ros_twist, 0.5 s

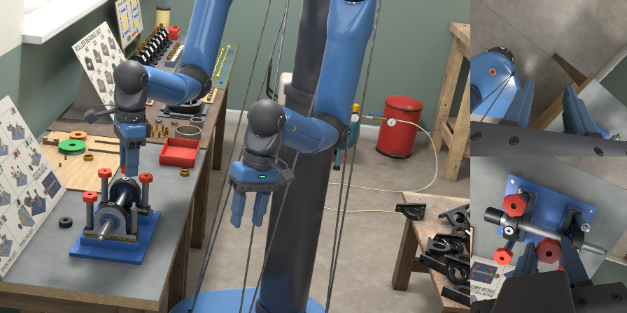R 483 -56 183, -1 0 -100, 31 95 -1, 35. L 419 277 179, 13 2 -99, 94 -32 12, 40. Base. Camera 1267 1032 832, -66 -63 -41, -72 69 9

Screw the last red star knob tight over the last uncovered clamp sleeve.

right_twist: {linear: {x: 0.051, y: 0.108, z: -0.055}, angular: {x: 0.00, y: 0.00, z: 1.03}}
right_gripper: {position: 0.000}
left_twist: {linear: {x: 0.000, y: 0.000, z: 0.000}, angular: {x: 0.00, y: 0.00, z: 0.00}}
left_gripper: {position: 0.040}
cmd_vel: {linear: {x: 0.000, y: 0.000}, angular: {z: 0.000}}
